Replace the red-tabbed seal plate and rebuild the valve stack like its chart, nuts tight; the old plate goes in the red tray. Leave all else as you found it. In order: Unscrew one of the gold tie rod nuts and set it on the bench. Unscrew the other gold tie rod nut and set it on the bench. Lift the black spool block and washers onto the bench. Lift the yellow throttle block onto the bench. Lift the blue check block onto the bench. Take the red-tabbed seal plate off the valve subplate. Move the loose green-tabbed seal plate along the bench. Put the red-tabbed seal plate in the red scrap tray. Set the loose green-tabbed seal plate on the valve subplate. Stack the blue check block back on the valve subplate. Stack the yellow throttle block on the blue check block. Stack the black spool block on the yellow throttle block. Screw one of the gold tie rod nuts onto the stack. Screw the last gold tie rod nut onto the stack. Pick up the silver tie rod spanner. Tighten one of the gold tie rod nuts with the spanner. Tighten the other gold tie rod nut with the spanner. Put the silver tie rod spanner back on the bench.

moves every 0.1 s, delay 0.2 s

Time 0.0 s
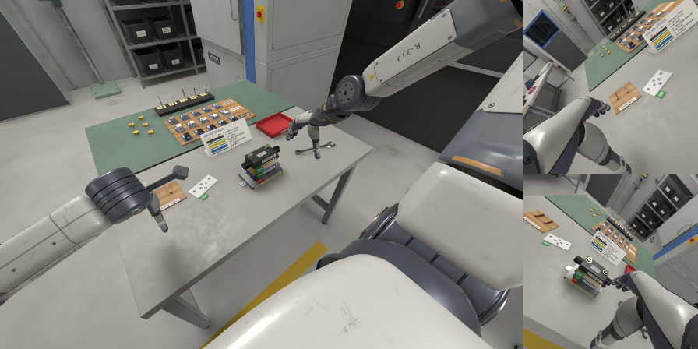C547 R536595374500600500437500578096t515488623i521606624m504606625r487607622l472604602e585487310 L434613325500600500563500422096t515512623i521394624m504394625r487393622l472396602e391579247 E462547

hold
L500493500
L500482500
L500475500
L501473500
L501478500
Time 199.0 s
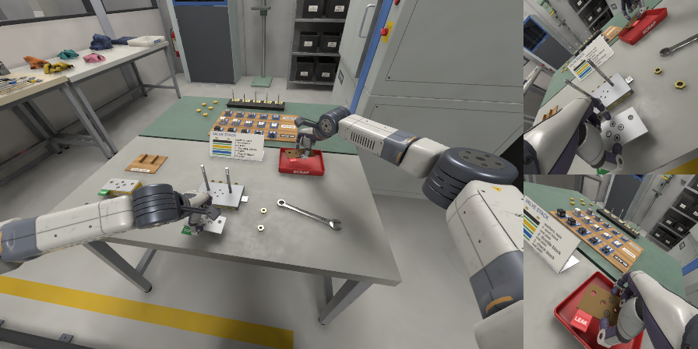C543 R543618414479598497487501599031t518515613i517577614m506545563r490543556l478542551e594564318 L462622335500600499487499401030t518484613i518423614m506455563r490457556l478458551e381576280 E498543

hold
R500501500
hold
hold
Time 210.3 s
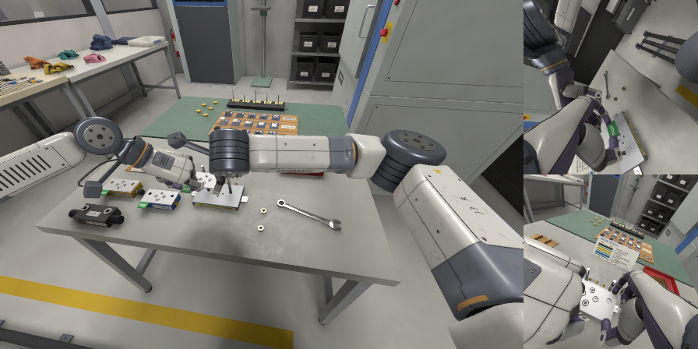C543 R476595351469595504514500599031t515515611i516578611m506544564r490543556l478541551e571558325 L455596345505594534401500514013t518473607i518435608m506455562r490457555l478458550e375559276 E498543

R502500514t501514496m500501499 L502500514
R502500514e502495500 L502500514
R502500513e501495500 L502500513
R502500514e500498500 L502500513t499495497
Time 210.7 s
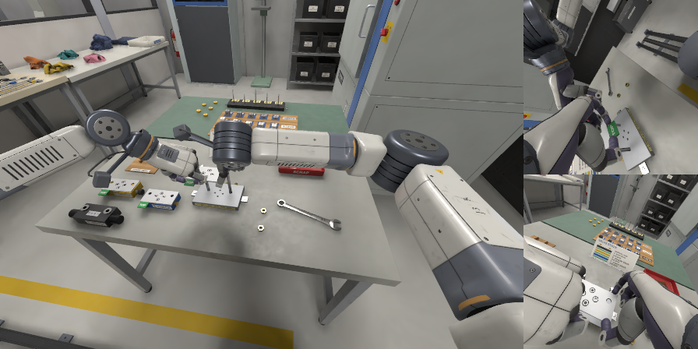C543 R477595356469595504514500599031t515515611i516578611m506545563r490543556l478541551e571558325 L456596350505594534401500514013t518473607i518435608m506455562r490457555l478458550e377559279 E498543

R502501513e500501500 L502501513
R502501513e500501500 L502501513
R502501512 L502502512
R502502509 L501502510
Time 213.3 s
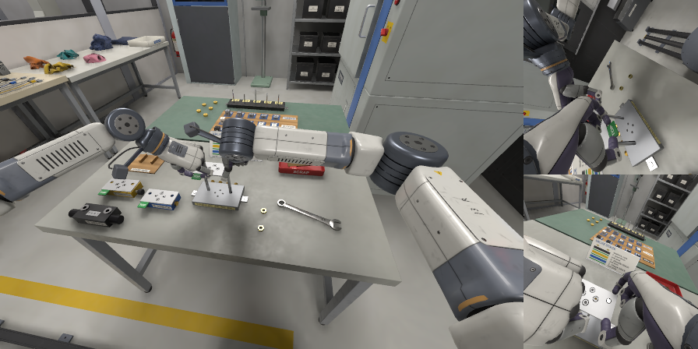C543 R478600365470595504514500599031t516515610i516578611m506545563r490543556l478541551e572559325 L457601359505594534401501514013t517473607i517435608m506455562r490457555l478458551e381562286 E498543

hold
R500503500 L500503500
R500507500 L500507500
R500509500 L500509500
R500508500 L500508500
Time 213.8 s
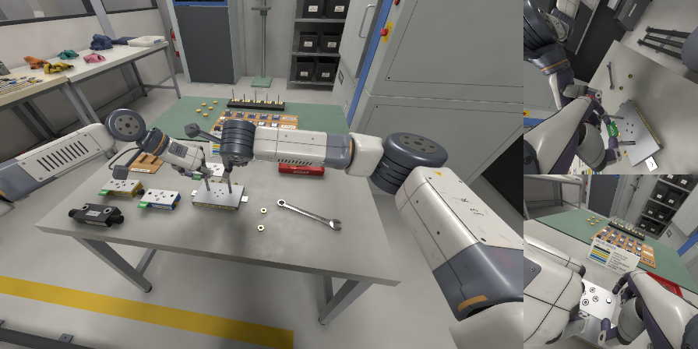C543 R478601365470595504514500599031t516515610i516578611m506545563r490543556l478541551e572560325 L457602359505594534401501514013t517473607i517435608m506455562r490457555l478458551e381562286 E498543

R500506500 L500506500
L500504500
R500502500 L500502500
L500501500
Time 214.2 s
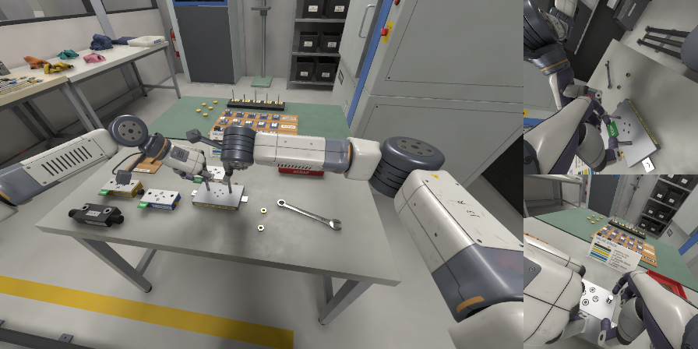C543 R478604365470595504514500599031t516515610i516578611m506545563r490543556l478541551e572562325 L457605359505594534401501514013t517473607i517435608m506455562r490457555l478458551e381564286 E498543

L500501500
R499500500
R499501500 L500501500
R500501499
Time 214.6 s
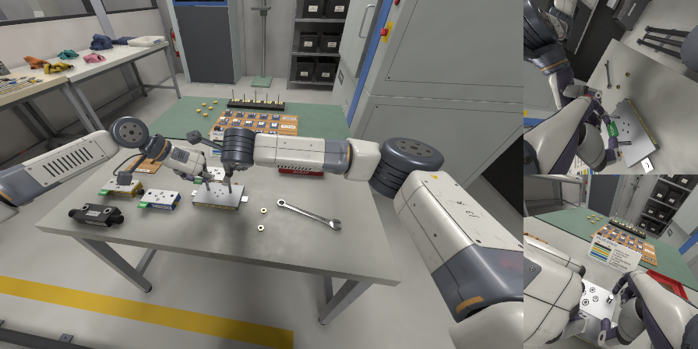C543 R478604365470595504514500599031t516515610i516578611m506545563r490543556l478541551e572562325 L457605359505594534401501514013t517473607i517435608m506455562r490457555l478458551e381564286 E498543

R500502499 L500502500t500494497i502508496
R500502500 L500503500t499495497i501507496
R500502500
Lt499493496i501508495
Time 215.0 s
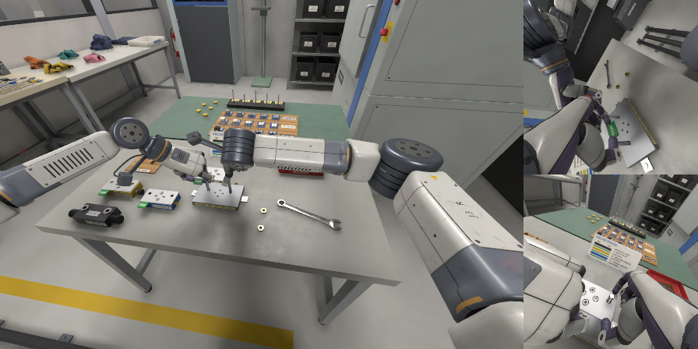C543 R478605365470595504514500599031t516516610i516578611m506545563r490543556l478541551e572562325 L457606359505594534401501514013t517473607i518435608m506455562r490457555l478458551e381564286 E498543

Lt499494497i501507496
Li502508496
R500501500 L500501500t500492496i502509496m500500501
R500506500 L500506500t500490495i502511494
R500512500 L500512499t500488494i502513493e500500500
R500516500 L500516499t500486494i502514493e499502498
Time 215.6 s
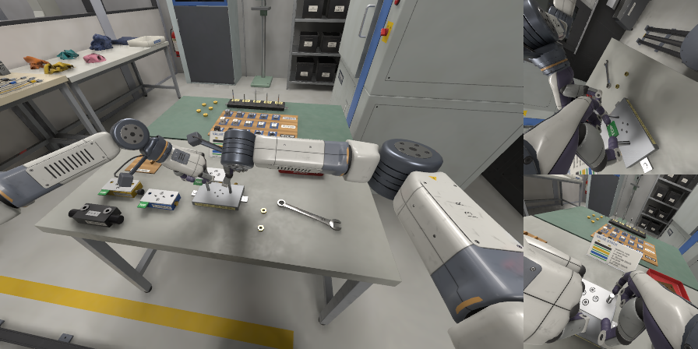C543 R478605365470595504514500599031t516516610i516578611m506545563r490543556l478541551e572563325 L457606359505594534401501514013t517473607i518435607m506455562r490457555l478458551e381564286 E498543

R500516500 L500516500t500485493i503516492
R500516500 L500516500t500484492i503517491
R500516500 L500515500i503516491
R500516500e500506499 L500516500
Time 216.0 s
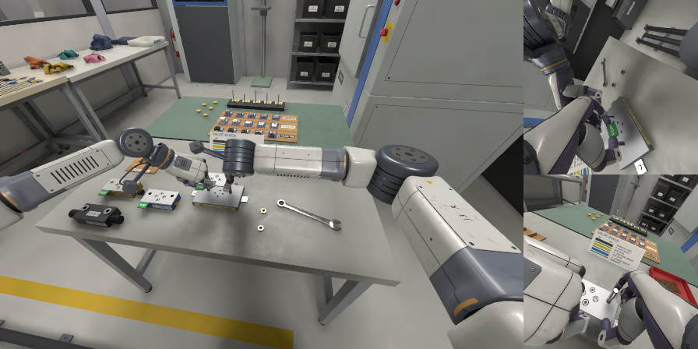C543 R478612365470595504514500599031t516515610i516578611m506545563r490543556l478541551e572567324 L457613359505594534401501514013t517473607i518435607m506455563r490457555l478458551e382567285 E498543

R500515500e500505499 L500516500
R500515500e499506499 L500515499
R500516500 L500516499t500485492i503515492
R501516500 L500516500
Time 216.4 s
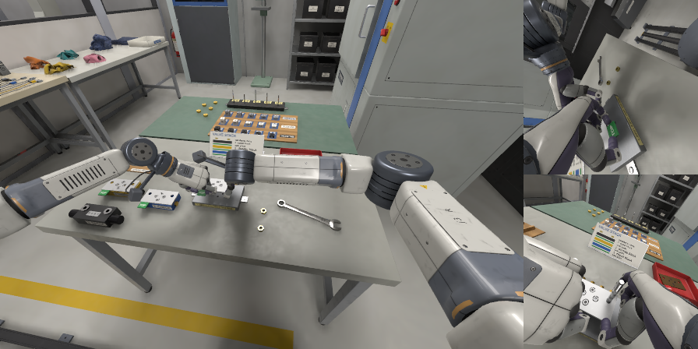C543 R478619365470595504514500599031t516515610i516578611m506545563r490543556l478541551e572570324 L457620359505594534401501514013t516473607i517435607m506455563r490457555l478458551e382569285 E498543

R500515500 L500515500
R500511500 L500510500
R500506500 L500506499
R500503500 L501503499
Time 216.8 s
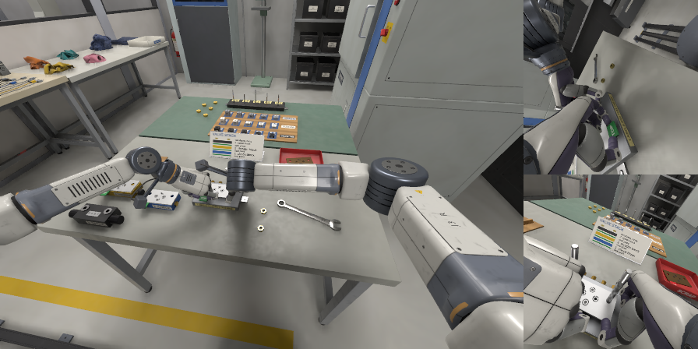C543 R478626365470595504514500599031t516515610i516578611m506545563r490543556l478541551e571573323 L457627359505594534401501514013t516473607i518435607m506455563r490457555l478458551e383572285 E498543

R500502500t501510498i501490498 L500503500t500489495i502511494
R500501500t500504499i500497499 Lt500496498i501504498
Rt500500501i500500501 L500500500t500501500i500499500
Lt500504500i500497500
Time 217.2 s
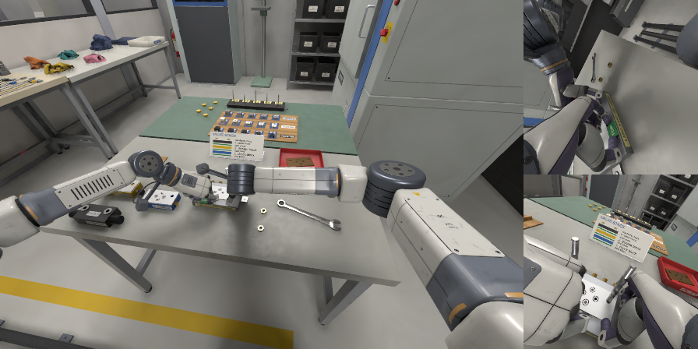C543 R478627365470595504514500599031t516515610i516578611m506545563r490543556l478541551e571574323 L457628359505594534401501514013t516473607i518435607m506455563r490457555l478458551e383572285 E498543

Lt499505500i499496500
Lt500503500i500496500m500501503r500502502l501501502
Rt500499500i500501500m500499504r500499502l501499502 Li499497500m500500506r500501503l500501502
Rt500498500i500502500m500499506r500500504l500499503 L500500500t501499499m500500506r500502507l501502506
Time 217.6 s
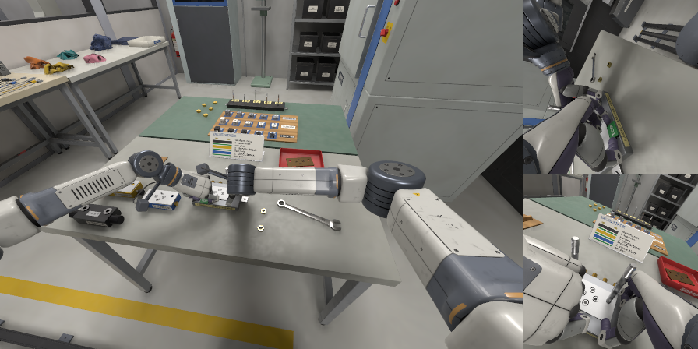C543 R478627365470595504514500599031t516515611i516578612m506545563r490543556l478541551e571574323 L457628359505594534401501514018t516477607i517432607m506455563r490457555l478458551e383572285 E498543

Rt499495503i499506505r500499504 Lt500503499i499495500m500500506r500501504l500501504
Rt499495505m500500506r500497504l501499505 Lm500501505r500503504
Rt499496504m500500505r500497504 Lm500501504r500502503l500500502
Rt500498503i500503502m500499505r500498504l501499504 Lr500501503
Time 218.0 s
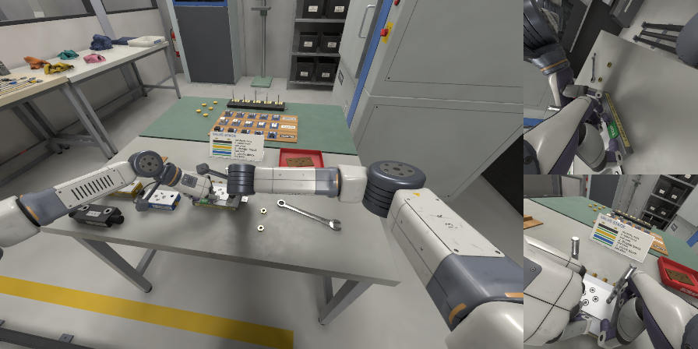C543 R478627365470595504514500599036t515512613i515582615m506544568r490542560l478540554e571574323 L457628359505594534401501514021t517478606i517428608m506456571r490459561l478460556e383572285 E498543

Rt498497503i500502502r500500502 Lt500502500i500499500
R500501500i500502502r500500502 L500499500t500501500m500500501r500499502l501500501
R500500499t499496502r500501501 L500497500t500501500l501500501
R500497499i500499500 L500493501
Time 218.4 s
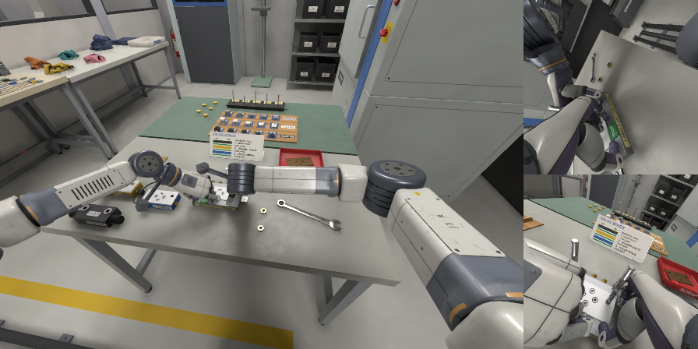C543 R478626365469595504514500599039t515511617i515586618m506543574r490540564l479539559e571573323 L457628359505594534401501514025t516481606i516425608m506457573r490460564l478460558e383572285 E498543

R500492499t500496500i500499499 L500489500l500501501
R500481500t500499499r500500501e500487503 L500481500
R500470500t501501499 L500472500
R500459500l500500501 L500462500e497482501
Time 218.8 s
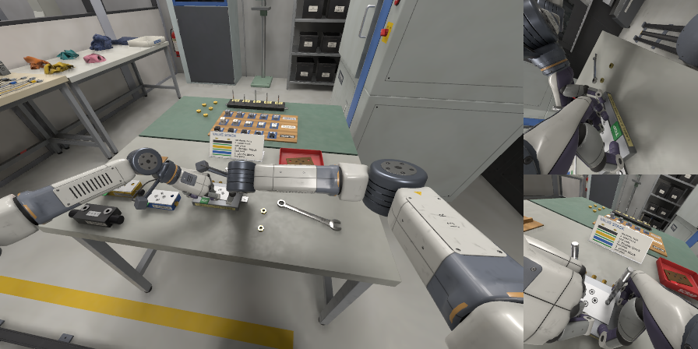C543 R478623365470595504514500599042t514507618i515585618m506543574r490540565l479539559e572571323 L457624359505594534401501514025t516481606i516425608m506457574r490460566l479461559e382571285 E498543

R501452500 L500455500
R504450500 L497452500
R509453499t500503496i500495493e507475501 L493454500
R519462499t501512489i501488489e518479498 L484461501
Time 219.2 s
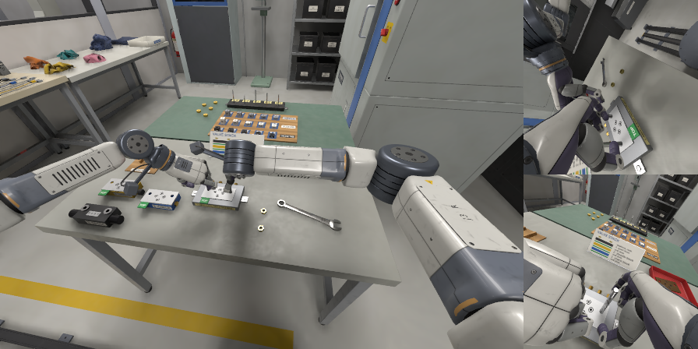C543 R478606365470595504514500599041t515508617i515585618m506543574r490540566l478539560e573562325 L457608359505594534401501514025t516482606i516425608m506457574r490460566l478461559e381563285 E498543

R529473499i502489491e527484496 L475471502500499500500
R540486499500499499500t502510493i502490496 L467484502500496500500e490493487
R546495500499496499500t501506498 L463496502499491501500
R543500504499489498500t500503500 L465504503498483502500
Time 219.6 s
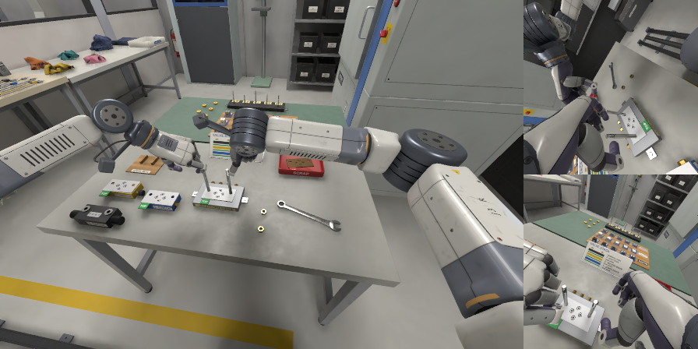C543 R486592365470595504514500599026t516518609i516575608m506543574r490540566l478539560e579556324 L451594360505594534401501514025t516482606i516425608m506457574r490460566l478461559e379559284 E498543

R536508507500481496500t500501500 L470512502497475502500
R527513513501472493500i500499500 L475516502497467502500
R519518518501465492500t500499499i500498499 L480518502497462502500
R514520519502461492500t501504498i501494498m500500498r500500498l501500498 L483519502496460502500
